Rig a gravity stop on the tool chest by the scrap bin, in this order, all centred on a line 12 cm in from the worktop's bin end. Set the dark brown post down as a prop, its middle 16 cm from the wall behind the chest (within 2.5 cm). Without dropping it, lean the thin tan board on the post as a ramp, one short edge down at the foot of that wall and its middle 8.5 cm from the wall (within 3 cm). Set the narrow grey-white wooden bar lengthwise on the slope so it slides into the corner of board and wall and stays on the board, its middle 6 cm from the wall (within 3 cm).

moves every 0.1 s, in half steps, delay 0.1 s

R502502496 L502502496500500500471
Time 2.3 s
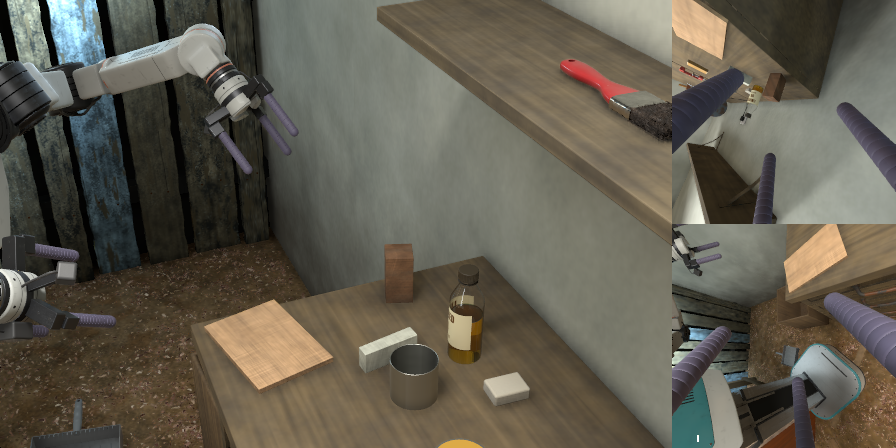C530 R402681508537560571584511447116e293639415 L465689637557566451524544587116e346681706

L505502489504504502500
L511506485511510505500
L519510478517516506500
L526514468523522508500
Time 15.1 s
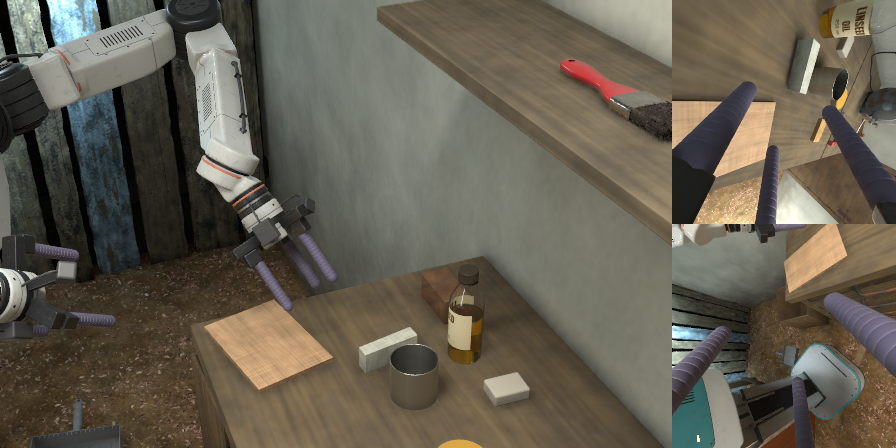C530 R403681508537560571584511447116e293640415 L481714555554575462568434467085e426637670

L462544473511502496500
L482538487
L495520496502500501500
hold
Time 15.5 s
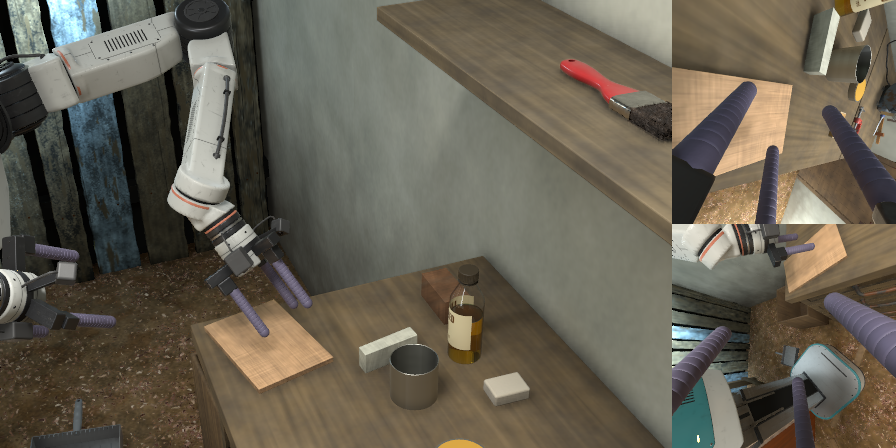C530 R403681508537560571584511447116e293639415 L473721550556576467566435462085e432636660

hold
hold
hold
L502514496502500501500
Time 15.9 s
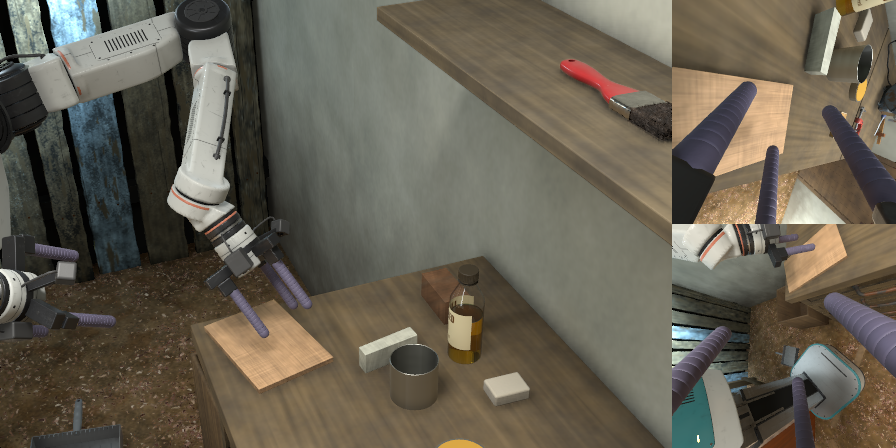C530 R402681508537560571584511447116e293640415 L473721550556576468566435462085e432636660

L502526496
L502528496
L501522498
L501516498
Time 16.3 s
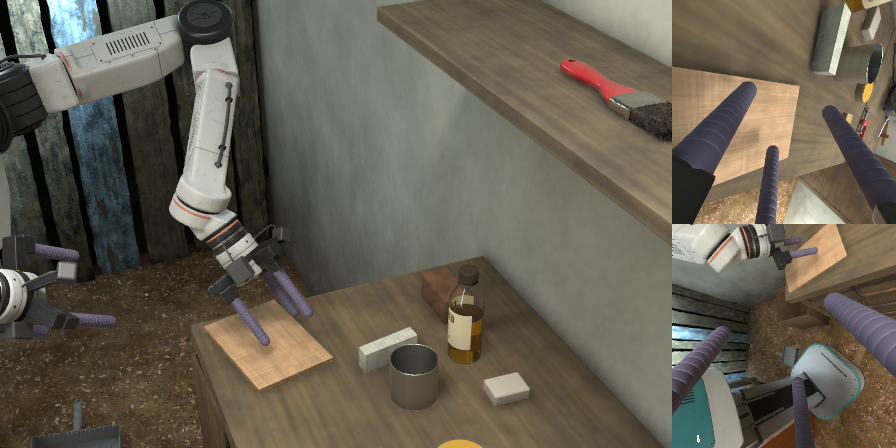C530 R403681508537560571584511447116e293640415 L473726550556577468566436462085e433638658

L503512499
L511508505
L520506514
L530506525
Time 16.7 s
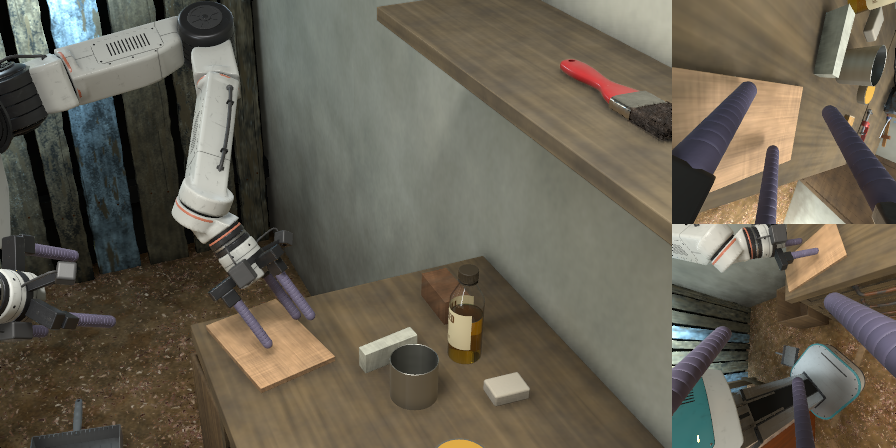C530 R402681508537560571584511447116e293640415 L475727551556577468566436462084e433639659

L539506534e480512539
Re504490500 L547506542
L555506548
L563504554
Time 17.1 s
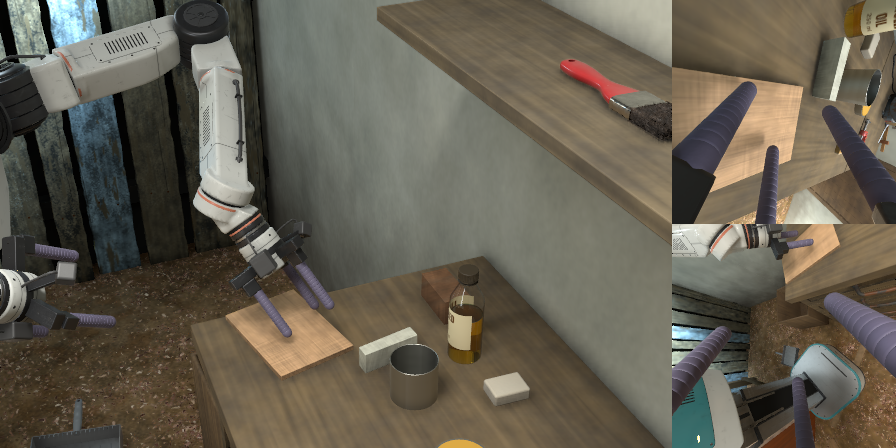C530 R403681508537560571584511447116e293639415 L483727559555577468566436462084e430640665

L566504557
L564504556500500500500e473510538
L556504550e479514530
L547504542
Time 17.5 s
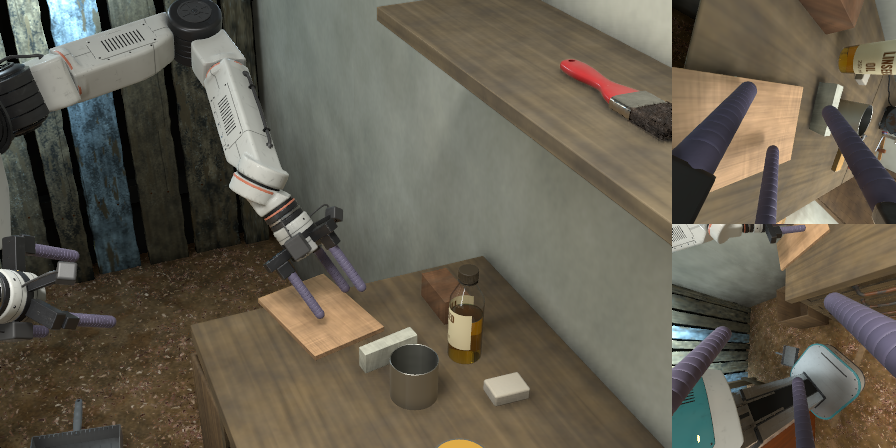C530 R403682508537560571584511447116e293639415 L497727571555577468567436461084e425640672

L540504532
L529504522
L520502518
L508486517499498497500
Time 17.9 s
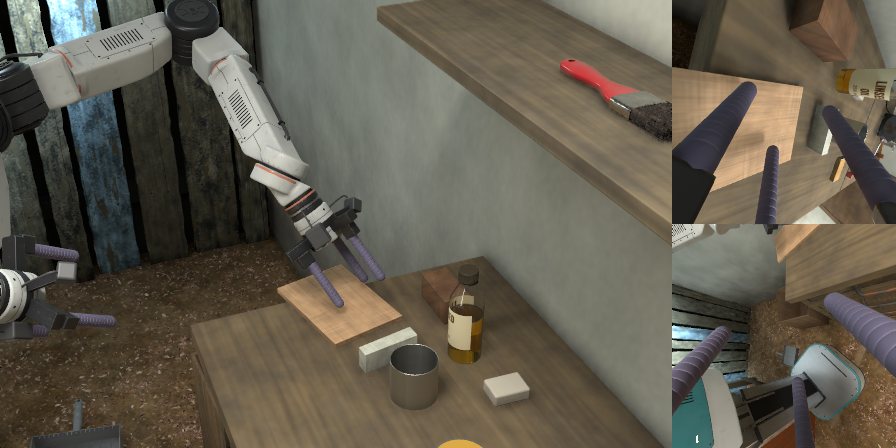C530 R402682508537560571584511447116e293639415 L504727578555577468567436461084e423641675

L494468517498498495500
L478460534494498489500
L467466553492498483500
L462478562491498482500e416528578
